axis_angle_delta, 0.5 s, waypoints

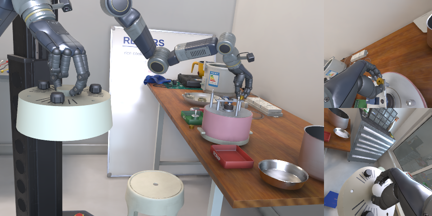R 408 -267 306, 0 0 -100, 99 15 0, 32, tips 14 23 124, 24 69 125, 6 71 125, -10 43 56, -22 42 51. L 511 526 191, 1 1 -100, -34 -94 -1, 15, tips 14 -32 124, 23 -63 125, 6 -62 125, -10 -42 56, -22 -42 51. Base. Camera 927 -674 460, -53 80 -28, 81 58 9

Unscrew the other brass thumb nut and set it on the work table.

right position: 0.0 0.0 0.0; gripper: 1.7; thumb: 0.3 2.7 -0.8; index: -0.2 -1.4 -0.4; middle: 0.0 -1.3 -0.5; ring: 0.0 0.0 0.0; little: 0.1 -0.1 0.1
left position: 0.0 0.0 1.3; rotation: -0.55 0.82 -0.17 0.4; gripper: 0.0; thumb: 0.2 -1.2 -0.3; index: -0.1 0.6 -0.2; middle: 0.0 0.4 -0.2; ring: 0.0 0.0 0.0; little: 0.1 0.0 0.0
base: 0.0 0.0 0.0
